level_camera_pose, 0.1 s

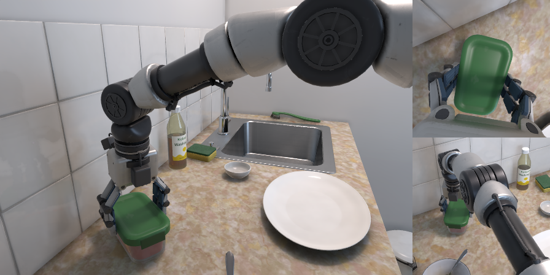R -153 362 523, -7 99 11, 82 0 57, 97. Camera 428, 0 34 94, 100 1 0
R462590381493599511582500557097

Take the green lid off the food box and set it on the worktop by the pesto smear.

R462587381493599511582500557091
